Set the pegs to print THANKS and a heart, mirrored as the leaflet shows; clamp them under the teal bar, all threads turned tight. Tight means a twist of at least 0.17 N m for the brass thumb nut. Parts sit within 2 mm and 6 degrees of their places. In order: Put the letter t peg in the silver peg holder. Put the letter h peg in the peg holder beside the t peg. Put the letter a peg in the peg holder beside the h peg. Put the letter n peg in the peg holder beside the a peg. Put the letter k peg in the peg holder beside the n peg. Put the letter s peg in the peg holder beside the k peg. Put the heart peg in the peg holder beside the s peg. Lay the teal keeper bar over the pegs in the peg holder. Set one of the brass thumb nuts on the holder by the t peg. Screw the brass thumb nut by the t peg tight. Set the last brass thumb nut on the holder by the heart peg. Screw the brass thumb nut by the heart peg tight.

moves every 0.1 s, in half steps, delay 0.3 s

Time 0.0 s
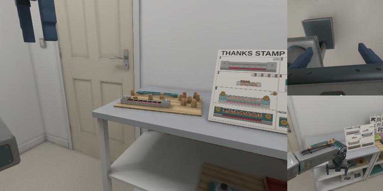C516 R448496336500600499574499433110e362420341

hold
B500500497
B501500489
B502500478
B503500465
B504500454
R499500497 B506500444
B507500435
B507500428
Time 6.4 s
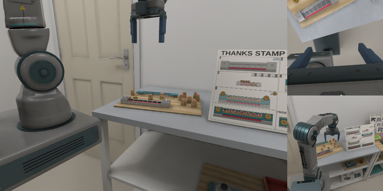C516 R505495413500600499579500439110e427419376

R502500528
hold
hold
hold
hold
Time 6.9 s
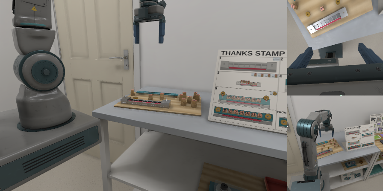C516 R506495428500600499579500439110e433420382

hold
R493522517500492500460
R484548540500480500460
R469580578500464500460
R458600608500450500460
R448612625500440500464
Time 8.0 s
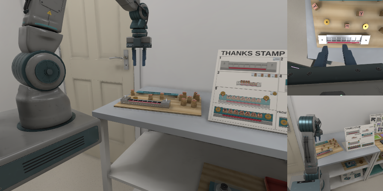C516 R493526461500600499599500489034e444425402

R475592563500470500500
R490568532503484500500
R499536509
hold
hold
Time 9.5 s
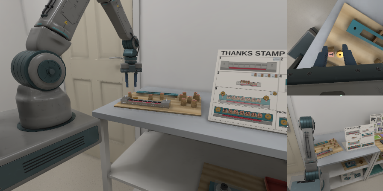C516 R484552475500600500597500526034e451434418

R500500493
hold
hold
R500508500
R498516499
R498530499
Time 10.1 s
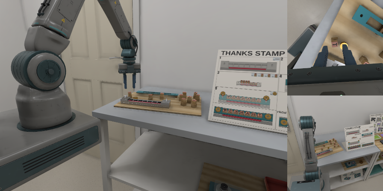C516 R483551470500600500596500526034e450432415

R498536499500498500500
R500534500
R500524500
R500512500
hold
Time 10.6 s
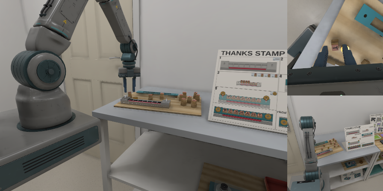C516 R482558470500600500596500527034e453434418

hold
R500500500500500500479
hold
hold
hold
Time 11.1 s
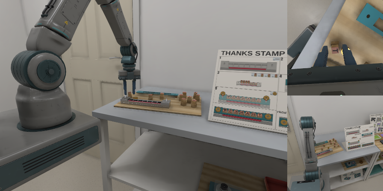C516 R482560470500600500596500527023e453435419

hold
R500500500500500500496
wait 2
R500472500
R503446500
R511428491500492500500
R526436477500480500500
R555458453500460500500
R580484432500442500500
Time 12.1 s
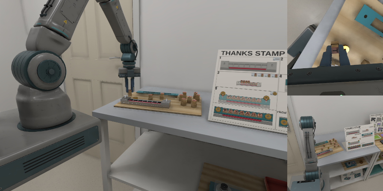C516 R483553470500600500596500528016e451432414

R599500416500430500500
R605502410500424500500
R606500409500422500500
R601502413501424498500
R583510431501438498500
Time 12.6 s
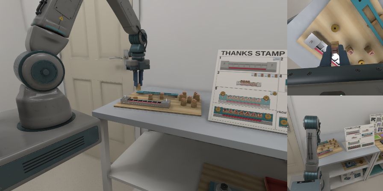C516 R500546454500600500576500566016e458430403

R560518450500456497500
R532528476498476499500
R513532489
R501522498500498500500
hold
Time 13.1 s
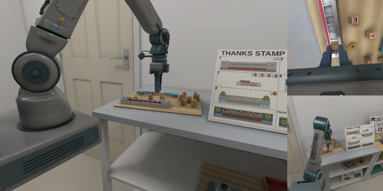C516 R520549436500600500533500594016e468433395

hold
hold
R499502502
R498504503
R498504503
R499504502
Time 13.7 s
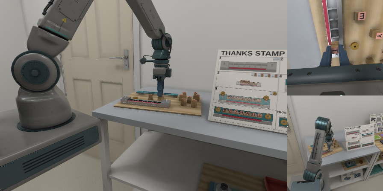C516 R520552436500600500531500595016e470434396

R500508500
R500514500
R500516500
R500516500
R500516500
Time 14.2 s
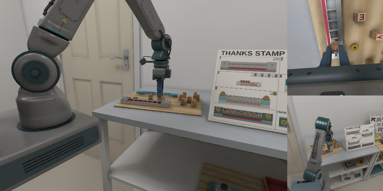C516 R520554436500600500531500595016e471434397

R500516500
R500510500
hold
hold
R500502500500500500510
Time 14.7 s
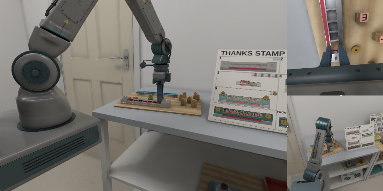C516 R520558436500600500531500595016e473436398

hold
hold
hold
hold
hold
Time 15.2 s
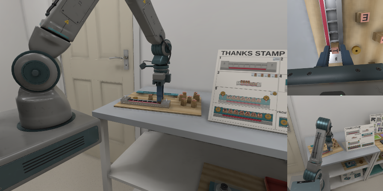C516 R520558436500600500531500595026e473436398

R502478501500498500500
R505460506500498500508
R524460522500492500500
R543476540500488500500
R569492561500480500500e541538532
R583498576500476500500e556554542
R592504585500472500500e565568546
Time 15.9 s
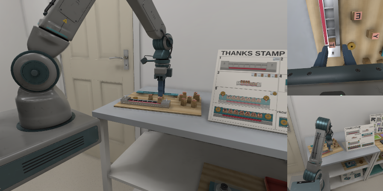C516 R524552440500600500526500597034e473436398

R593508586500472500500e565576546
R590510581501474498500e561582546
R582510575501476498500e554584545
R563508557503482500500e539568535
R541504536501488498500
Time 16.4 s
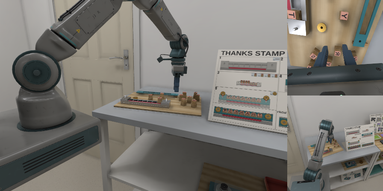C516 R547552459500600499504501600034e488453409

R518500516501494498500
R505498506
hold
hold
hold
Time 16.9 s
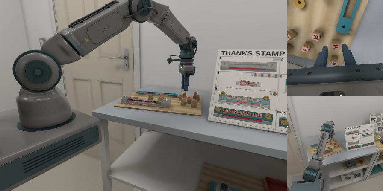C516 R556553468500600500494500600034e494464414

R500506500
R502512501
R500524500
R500530500
R500528497
R500520500
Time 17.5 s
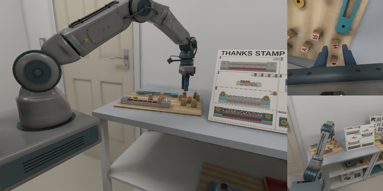C516 R556555468500600500494500600034e494465415

R500510500
hold
hold
R500500500500500500479
hold
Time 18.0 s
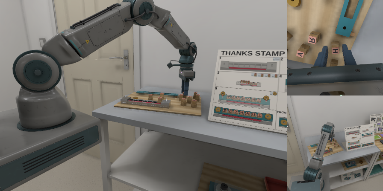C516 R556560468500600500494500600034e495466415

hold
hold
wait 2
R500474500
R498448499500504500500
R493428495500516500500
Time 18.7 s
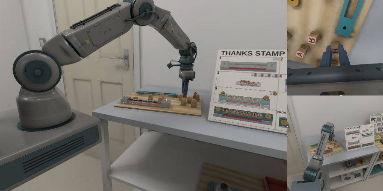C516 R556560468500600500494500600016e495466415

R485432490500534500500
R474456481500562500500
R464482472499588502500
R456498466499606502500
R454500465499614502500
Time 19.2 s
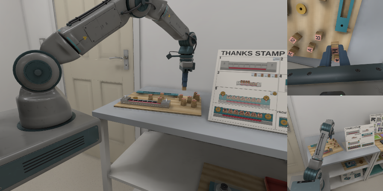C516 R554546466500600500517500598016e490458413

R451500465499616502500
R451500465499616502500
R452500464499616502500
R452498464499618502500
R454498465499618502500
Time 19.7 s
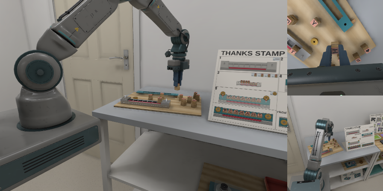C516 R542546458500600500591500542016e478446413

R453500466499616502500
R451500465499616502500
R452500464499616502500
R452500464499616502500
R454500465499616502500e448480507
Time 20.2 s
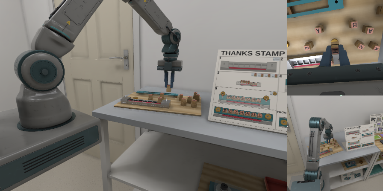C516 R530546449500600500584500446016e466438413

R453500466499616502500
R454502468499610502500
R464512472499590502500
R475522480500566500500
R485532490498536499500
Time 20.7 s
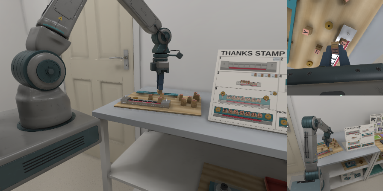C516 R518546441500600500500500400016e454433414

R495532497498514499500
R498522499
hold
hold
hold
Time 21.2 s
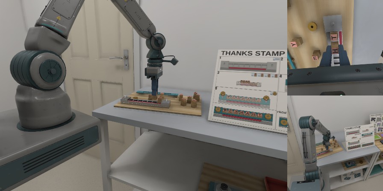C516 R514553438500600500469500405016e453434417

hold
R502506501
R502512501
R502516501
R500516500
R500516500
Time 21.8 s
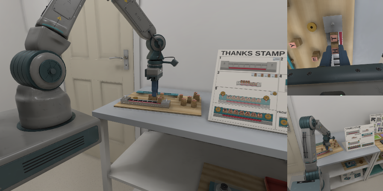C516 R514554438500600500470500405016e454434418

R500516500
R500512500
hold
hold
hold
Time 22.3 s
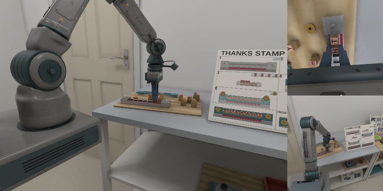C516 R514558438500600500470500405016e455436419

R500500500500500500510
hold
hold
hold
hold
hold
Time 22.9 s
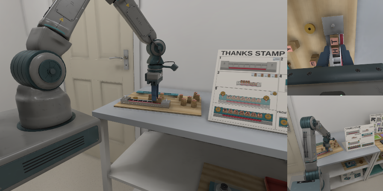C516 R514558438500600500470500405026e455436419

R504476501
R517458504500502500508
R549460510500506500500
R584482520500510500500
R618498527502514501500
R633504531502516501500
R636508530500516500500
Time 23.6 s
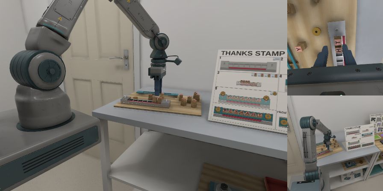C516 R523551440500600500466500406034e457437420

R628514530500514500500
R599512523501510498500
R567506513501506498500
R531500508501504498500
hold
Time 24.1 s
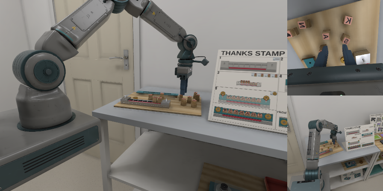C516 R554554446499600500455499411034e478455427

R502500501
hold
hold
R497512500
R496524499
R496532499
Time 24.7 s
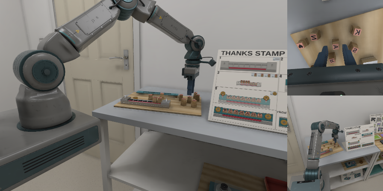C516 R558554447500600500453500412034e480458427

R498530499
R500518500
hold
hold
R500500500500500500479
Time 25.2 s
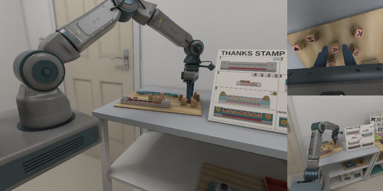C516 R557560447500600500453500411034e481460428

R500500500
hold
hold
hold
R500500500500500500497
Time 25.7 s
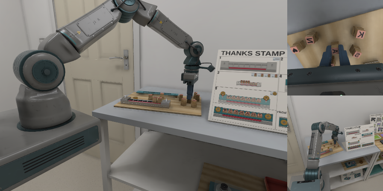C516 R557560447500600500453500411016e481460428

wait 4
R500476500
R498450499500498500500
R494430498500486500500
R485432497500470500500
R471454496500444500500
R456480493500420500500
R448498490500402500500
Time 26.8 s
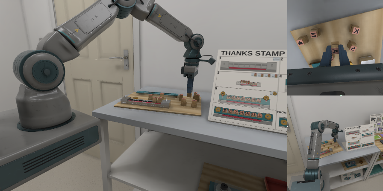C516 R556549447500600500462500407016e478455425

R445500491500392500500
R444500489500388500500
R441500490500388500500
R443500491500390500500
R444500489500390500500
